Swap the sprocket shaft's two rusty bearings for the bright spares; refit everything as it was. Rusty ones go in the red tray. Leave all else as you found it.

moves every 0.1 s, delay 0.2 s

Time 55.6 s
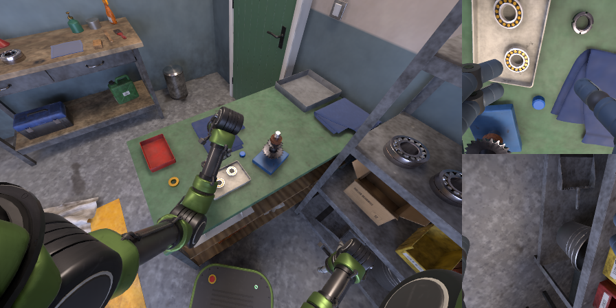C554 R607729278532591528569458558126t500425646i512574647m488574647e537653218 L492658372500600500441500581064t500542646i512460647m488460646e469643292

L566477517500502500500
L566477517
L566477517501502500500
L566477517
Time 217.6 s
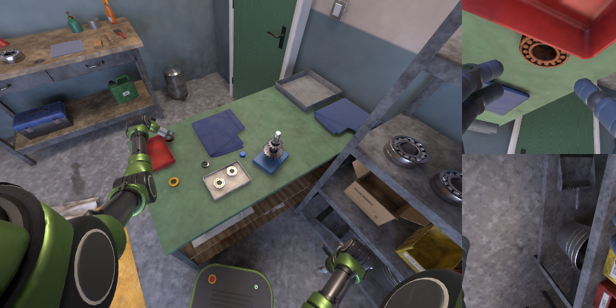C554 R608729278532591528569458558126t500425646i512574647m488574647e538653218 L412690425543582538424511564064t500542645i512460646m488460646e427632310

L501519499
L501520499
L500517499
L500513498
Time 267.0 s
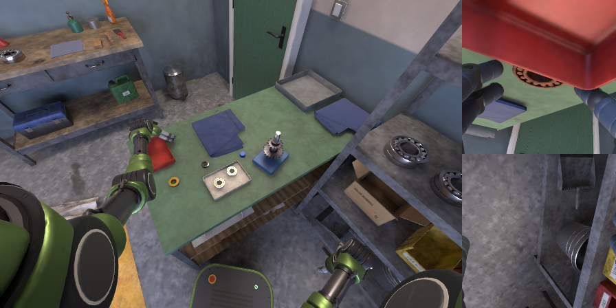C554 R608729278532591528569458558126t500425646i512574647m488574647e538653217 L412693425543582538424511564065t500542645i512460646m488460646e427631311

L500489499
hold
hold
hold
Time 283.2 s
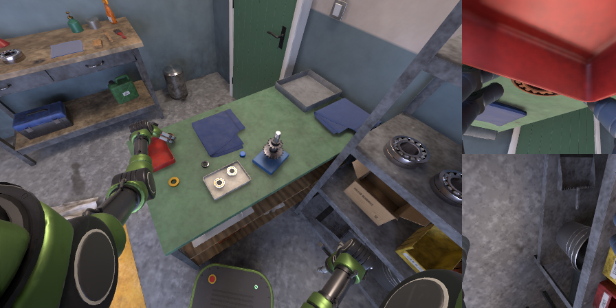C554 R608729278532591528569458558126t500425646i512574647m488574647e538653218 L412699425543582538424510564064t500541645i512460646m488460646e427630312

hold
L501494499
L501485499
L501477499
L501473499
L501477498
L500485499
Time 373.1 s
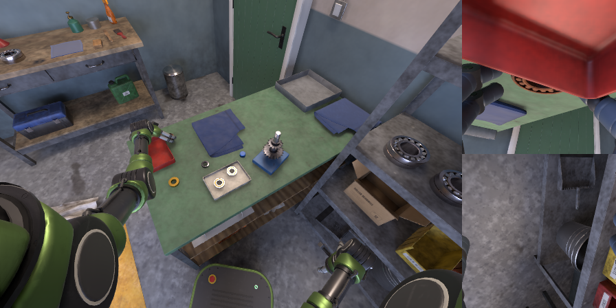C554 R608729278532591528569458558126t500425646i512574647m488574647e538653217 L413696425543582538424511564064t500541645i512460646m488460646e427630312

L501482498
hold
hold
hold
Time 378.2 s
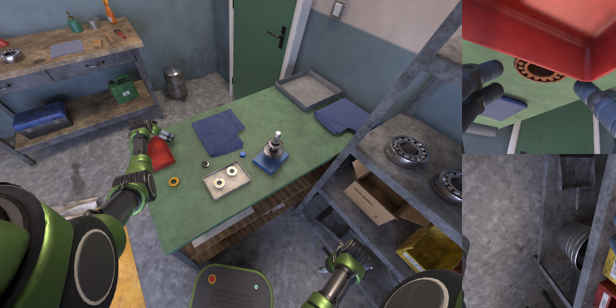C554 R608729278532591528569458558126t500425646i512574647m488574647e538653218 L412692425543582538424510564064t500541646i512460646m488460646e427631310

Lt500501500
L500498499
hold
hold
L500505498
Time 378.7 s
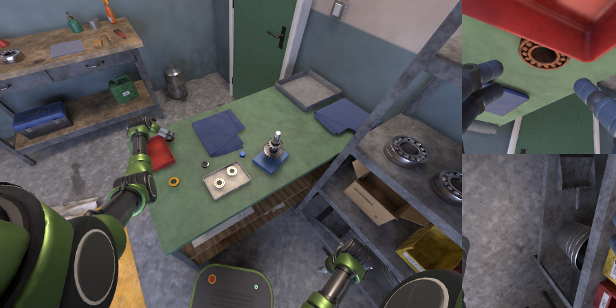C554 R608729278532591528569458558126t500425646i512574647m488574647e538653217 L412691425543582538424510564064t500542646i512460646m488460646e428632310

L500512498
L500517498499500500500
L500517499
L500515499
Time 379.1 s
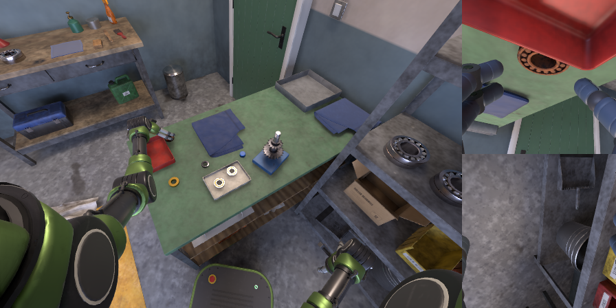C554 R608729278532591528569458558126t500425646i512574647m488574647e538653218 L412694424543582538424511564064t500542646i512460646m488460646e427631311

L501512499
hold
hold
hold
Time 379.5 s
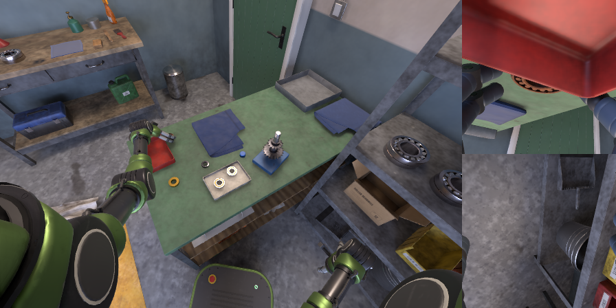C554 R608729278532591528569458558126t500425646i512574647m488574647e538653218 L412699424543582537424511564064t500542646i512460646m488460646e427630312

hold
L500491499
L500483499
L500476499
L501476498
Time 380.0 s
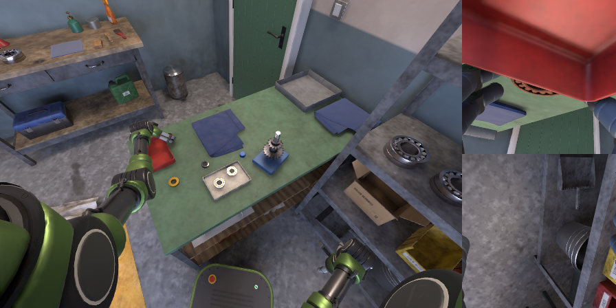C554 R608729278532591528569458558126t500425646i512574647m488574647e538653218 L412698424543582538424511564065t500542646i512460646m488460646e427630312

L501483498
L501490499
hold
hold
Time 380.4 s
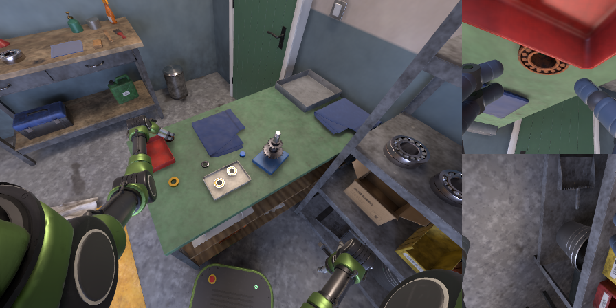C554 R608729278532591528569458558126t500425646i512574647m488574647e538653218 L412691424543582538424511564065t500542646i512460646m488460646e427631310

hold
hold
L500505499
L500511499
L500516499
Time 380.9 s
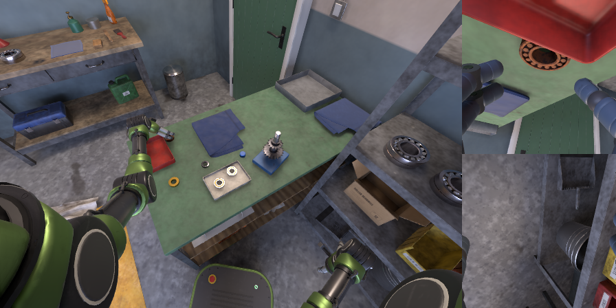C554 R608729278532591528569458558126t500425646i512574647m488574647e538653218 L412691424543582537424511564065t500542646i512460646m488460646e427631310

L500517499
L501515499
L501512499
L501507499
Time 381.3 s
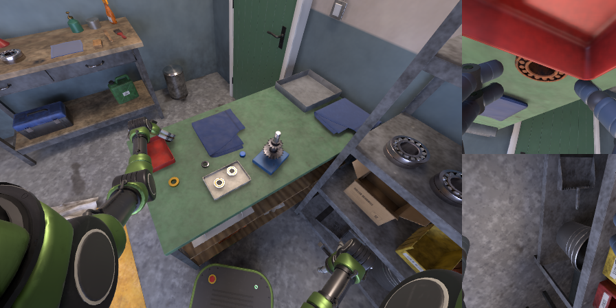C554 R608729278532591528569458558126t500425646i512574647m488574647e538653218 L412696425543582537424511564065t500542646i512460646m488460646e427630312

hold
hold
hold
L500491499
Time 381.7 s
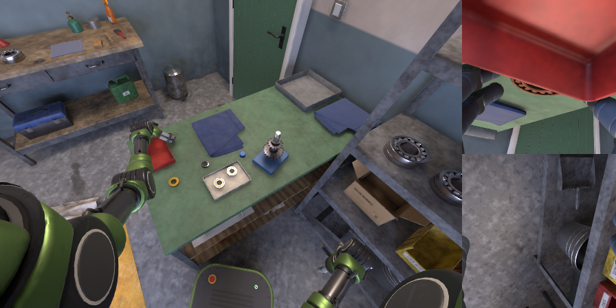C554 R608729278532591528569458558126t500425646i512574647m488574647e538653218 L412699425543582538424511564064t500542646i512460646m488460646e427629312

L500483499
L500476499
L501476498
L501483498
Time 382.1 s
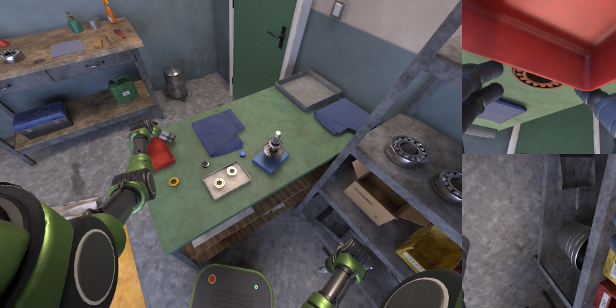C554 R608729278532591528569458558126t500425646i512574647m488574647e538653217 L412695425543582538424511564065t500542646i512460646m488460646e427630311

L501490499
hold
hold
hold
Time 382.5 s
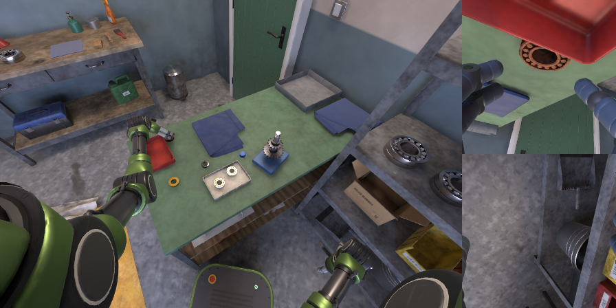C554 R608729278532591528569458558126t500425646i512574647m488574647e538653218 L412691425543582537424511564065t500542646i512460646m488460646e428631310

hold
L500505499
L500511499
L500516499
L501517499501500500500
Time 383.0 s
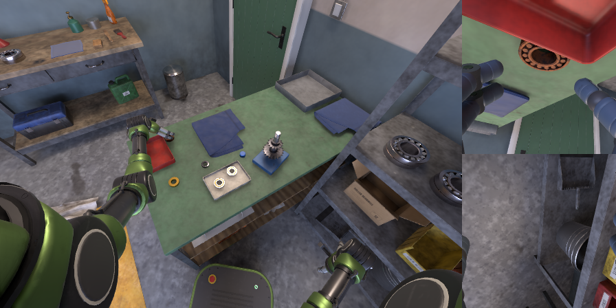C554 R608729278532591528569458558126t500425646i512574647m488574647e538653218 L412693425543582537424511564065t500542646i512460646m488460646e427631311

L501515498
L501512498
L500507498
L500503499
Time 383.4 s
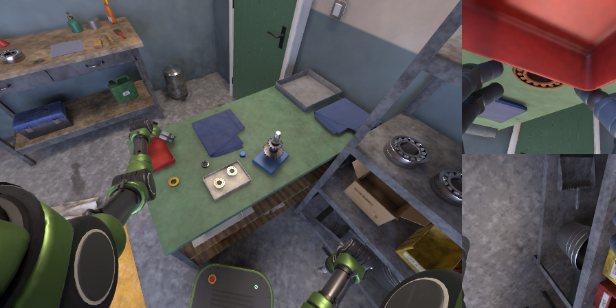C554 R608729278532591528569458558126t500425646i512574647m488574647e538653218 L412698424543582538424511564065t500542646i512460646m488460646e427630312

hold
hold
hold
L501491499
L501483499
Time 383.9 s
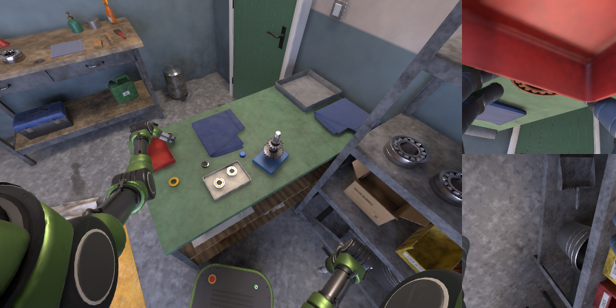C554 R608729278532591528569458558126t500425646i512574647m488574647e538653218 L412699425543582538424510564064t500542646i512460646m488460646e427630312

L501476499
L500476499
L500482499
hold
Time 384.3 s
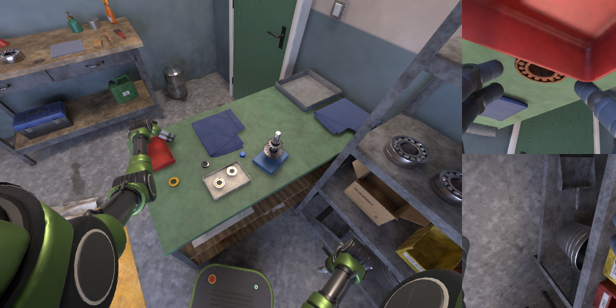C554 R608729278532591528569458558126t500425646i512574647m488574647e538653218 L412692425543582538424510564065t500542646i512460646m488460646e427631310

hold
hold
hold
L501505499
L501511499
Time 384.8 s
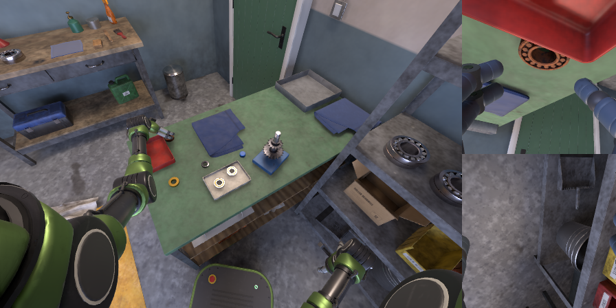C554 R608729278532591528569458558126t500425646i512574647m488574647e538653218 L412691425543582538424511564065t500542646i512460646m488460646e427631310

L501516499
L501517499
L501515498
L501512498
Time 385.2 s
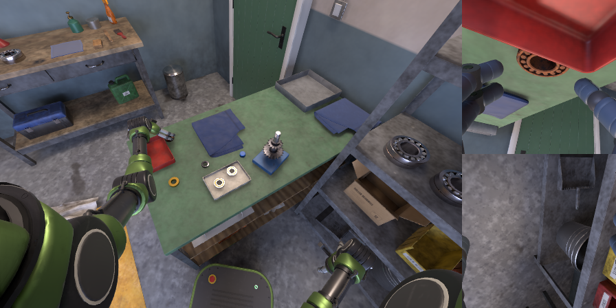C554 R608729278532591528569458558126t500425646i512574647m488574647e538653218 L412695425543582538424511564065t500542646i512460646m488460646e427631311

hold
L500503499
hold
hold
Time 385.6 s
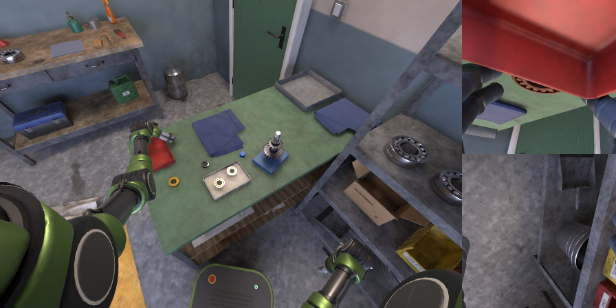C554 R608729278532591528569458558126t500425646i512574647m488574647e538653218 L412699424543582538424511564065t500542646i512460646m488460646e427630312

hold
L500491499
L500482499
L500476499
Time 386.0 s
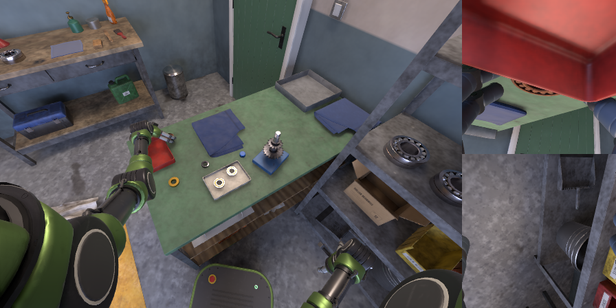C554 R608729278532591528569458558126t500425646i512574647m488574647e538653218 L412698425543582538424510564064t500542646i512460646m488460646e427630312

L501476499
L501483499
L501490499
hold
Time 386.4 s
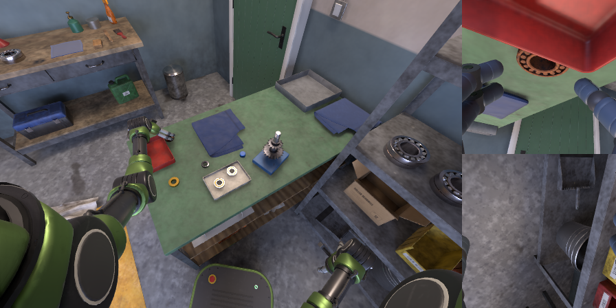C554 R608729278532591528569458558126t500425646i512574647m488574647e538653218 L412691425543582538424510564064t500542646i512460646m488460646e427631310

hold
hold
L500505499
L501511499
L501516499
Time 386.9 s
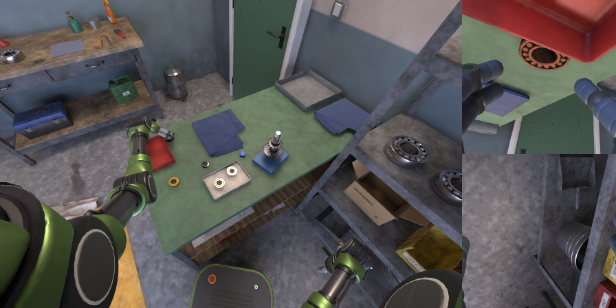C554 R608729278532591528569458558126t500425646i512574647m488574647e538653218 L412691425543582538424511564064t500542646i512460646m488460646e428632310

L501516499
L500515498
L500512498
hold
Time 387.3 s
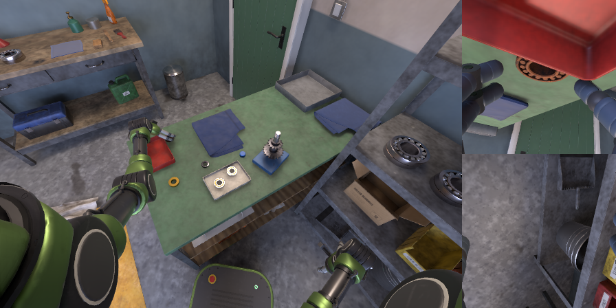C554 R608729278532591528569458558126t500425646i512574647m488574647e538653218 L412696425543582538424511564064t500542646i512460646m488460646e427630311

L500503499
hold
hold
hold
